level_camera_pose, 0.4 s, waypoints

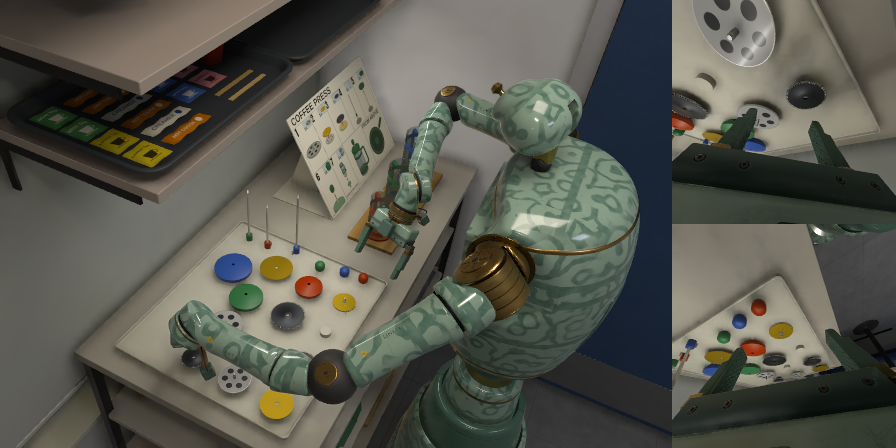R 170 1054 1058, -36 87 -34, 69 1 -72, 110. L -222 1096 829, -6 87 49, -99 0 -13, 73. Base. Camera 1165, 4 66 75, 100 -6 0
R542763514464587466569501428110 L444774457494587549401500487073 B500500500

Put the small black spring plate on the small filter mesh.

L439774455493587549401499486073
